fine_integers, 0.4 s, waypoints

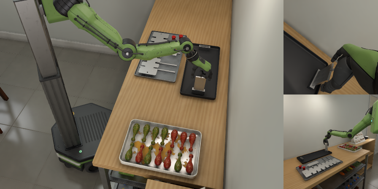R 649 -436 126, -5 -8 -100, 84 -54 0, 49, tips 16 3 125, 15 90 125, 6 44 72, -10 40 65. Base. Camera -4 -1356 1200, 22 63 -74, 94 -34 -1
64945,-43623,12650,27159,14760,-1246,4898,1555,283,12456,1523,9001,12526,622,4360,7231,-996,3998,6473,0,0,0

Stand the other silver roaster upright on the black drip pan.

64981,-43557,13822,27164,14789,-1224,4942,1551,292,12458,1527,9024,12525,621,4329,7444,-996,3997,6600,-1,0,-7
